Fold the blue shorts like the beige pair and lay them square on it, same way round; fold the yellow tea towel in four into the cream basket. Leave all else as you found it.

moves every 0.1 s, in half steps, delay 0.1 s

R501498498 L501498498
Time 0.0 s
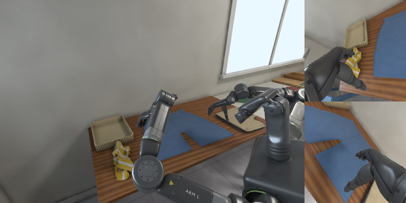C525 R605637474500600500425500567096t515488623i521606624m504606625r487607622l472604602e701597441 L495619423500600500574500433096t515512623i521394624m504394625r487393622l472396602e493603336

B500497501
B500491503
B500482505
B500472508
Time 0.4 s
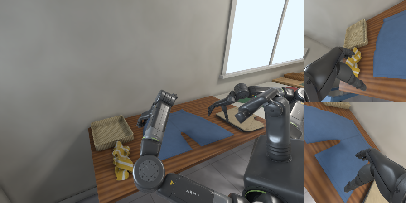C525 R606637475500600500425500566096t515488623i521606624m504606625r487607622l472604602e701597442 L496619423500600500575500434096t515512623i521394624m504394625r487393622l472396602e494603337

B501462511
B501455513
B501449515
L501498498 B501443517
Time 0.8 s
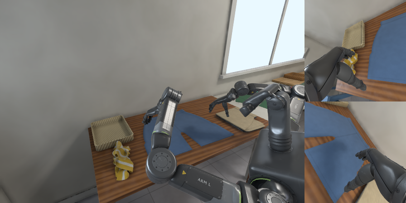C525 R612637487500600500423500564096t515488623i521606624m504606625r487607622l472604602e707597456 L504619432500600500577500436096t515512623i521394624m504394625r487393622l472396602e503603344

B502439518
B502435518
B501434519
R501498498 B501435519
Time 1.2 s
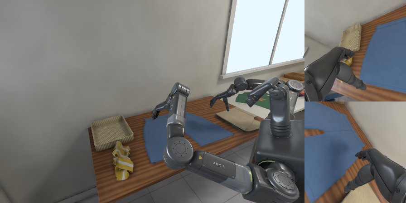C525 R621637506500600500420500560096t515488623i521606624m504606625r487607622l472604602e717597479 L516619445500600500580500440096t515512623i521394624m504394625r487393622l472396602e519603358

B501437519
B502439518
B501442517
B501448515
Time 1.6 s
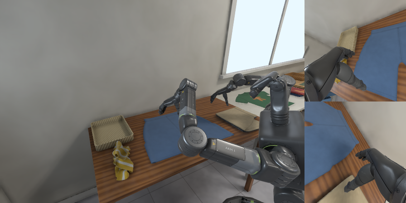C525 R629637526500600500417500555096t515488623i521606624m504606625r487607622l472604602e727597505 L527619460500600500583500445096t515512623i521394624m504394625r487393622l472396602e536603372

B501455513
B501463511
B500471508
B500480506
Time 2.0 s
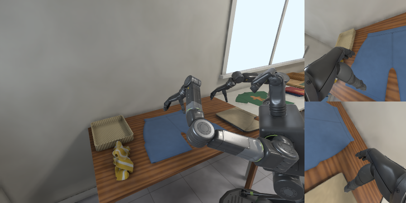C525 R634637540500600499415500552096t515488623i521606624m504606625r487607622l472604602e732597524 L534619470500600500585500448096t515512623i521394624m504394625r487393622l472396602e547603384

B500490503
hold
hold
hold
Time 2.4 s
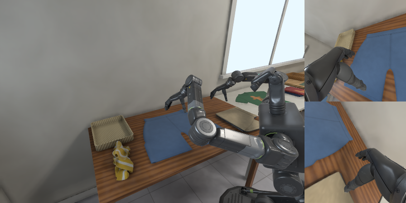C525 R634637543500600500414500552096t515488623i521606624m504606625r487607622l472604602e734597529 L536619472500600500586500448096t515512623i521394624m504394625r487393622l472396602e550603387

hold
hold
hold
hold
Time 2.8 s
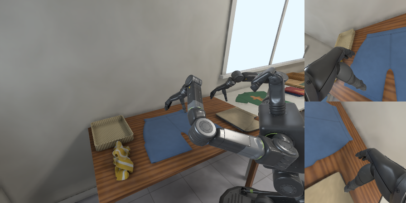C525 R634637543500600500414500552096t515488623i521606624m504606625r487607622l472604602e734597529 L536619472500600500586500448096t515512623i521394624m504394625r487393622l472396602e550603387

hold
hold
R499498496499500502500
R496498493495500505500
R490498485489500509500e499506502
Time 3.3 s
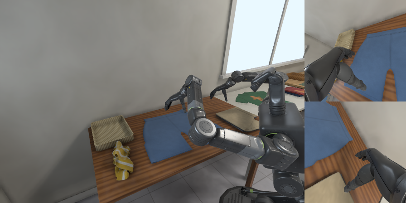C525 R634637543499600499414500552096t515488623i521606624m504606625r487607622l472604602e734597529 L536619472500600500586500448096t515512623i521394624m504394625r487393622l472396602e550603387

R481500478482502514500e499506504
R475498470476502518500e499508504
R468496464469504523500e500516506
R463492461464504527500e500518506
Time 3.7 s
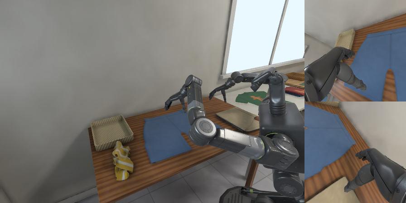C525 R630637538489598486415498553096t515488623i521606624m504606625r487607622l472604602e734599530 L536619472500600500586500448096t515512623i521394624m504394625r487393622l472396602e550603387

R458486455456506532500e500522508
R454476454449508534500e499524510
R452468454442512538500e499526510
R451458460438514539500e497528512
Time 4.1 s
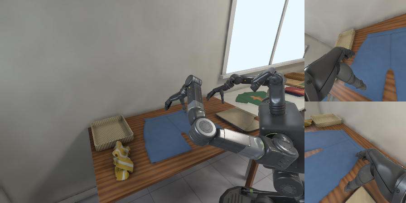C525 R621634529468585458418498557096t515488623i521606624m504606625r487607622l472604602e735603531 L536619472500600500586500448096t515512623i521394624m504394625r487393622l472396602e550603387

R449446465430516543500e497528512
R451438476422520543500
R454430494416524543500
R458426511409528544500
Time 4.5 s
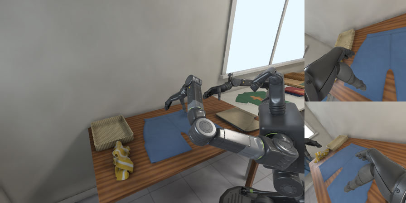C525 R610622522443544431425506566096t515488623i521606624m504606625r487607622l472604602e734608533 L536619472500600500586500448096t515512623i521394624m504394625r487393622l472396602e550603387

R462428533405530543500
R469436554402534540500
R475450576396536538500
R482468597389540536500
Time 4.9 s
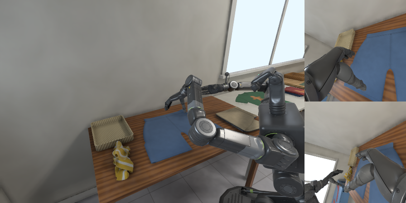C525 R602606531424480438435531569096t515488623i521606624m504606625r487607622l472604602e732615536 L536619472500600500586500448096t515512623i521394624m504394625r487393622l472396602e550603387

R486490610381542534500
R491518618369542531500
R489538609361536532500
R482544582359526536500e446544531
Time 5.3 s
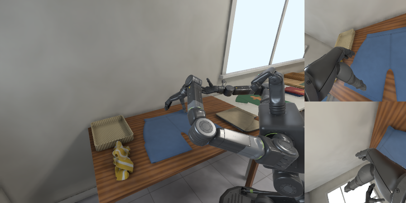C525 R599604555425434499440567544096t515488623i521606624m504606625r487607622l472604602e727622540 L536619472500600500586500448096t515512623i521394624m504394625r487393622l472396602e550603387

R469532544371512539500e438534531
R460510510383500543500
R453492489393490543500
R448480478397486544500e434512521
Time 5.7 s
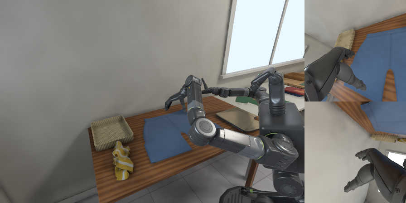C525 R593611566444443560423563488096t515488623i521606624m504606625r487607622l472604602e716629546 L536619472500600500586500448096t515512623i521394624m504394625r487393622l472396602e550603387

R446472471399484545500e435502519
R446474469398486541500e433494517
R448484471390490532500e432490515
R452502477387498521500e437480512
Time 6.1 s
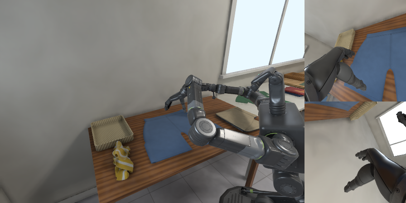C525 R583608562449479583414515451096t515488623i521606624m504606625r487607622l472604602e703630549 L536619472500600500586500448096t515512623i521394624m504394625r487393622l472396602e550603387

R465520484388506509500e446474508
R480540488400512495500e457478505
R494550490413514485500e466480503
R503556488425516478500e477478502
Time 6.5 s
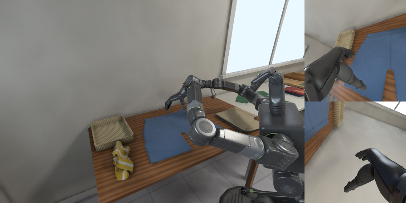C525 R577616559453539579412477459096t515488623i521606624m504606625r487607622l472604602e692626551 L536619472500600500586500448096t515512623i521394624m504394625r487393622l472396602e550603387

R514556487437514474500e479482501
R520550487445512473500e485484500
R526550486452510472500e492488500
R528542487457506474500e496488499
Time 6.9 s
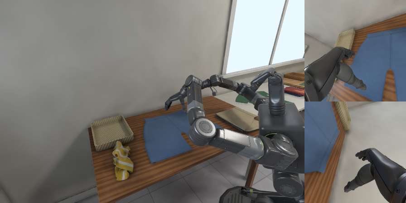C525 R580629557470576558405480477096t515488623i521606624m504606625r487607622l472604602e689622551 L536619472500600500586500448096t515512623i521394624m504394625r487393622l472396602e550603387

R533538486463504475500e502490499
R532532488467502476500e506492500
R530526489473500478500e506492500
R527524491476498481500e506494500
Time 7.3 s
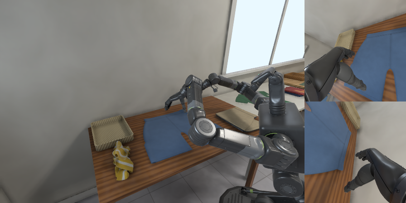C525 R587637554485591538402491483096t515488623i521606624m504606625r487607622l472604602e689620551 L536619472500600500586500448096t515512623i521394624m504394625r487393622l472396602e550603387

R525516492479496486500
R523512492482496489500
R519508493486498492500
R512506493489498493500
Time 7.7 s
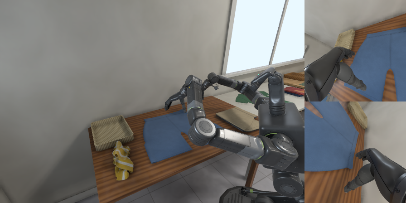C525 R592641552493597525402498481096t515488623i521606624m504606625r487607622l472604602e691619551 L536619472500600500586500448096t515512623i521394624m504394625r487393622l472396602e550603387

R507502496493500496500
R505500495497500497500
R503498497
hold
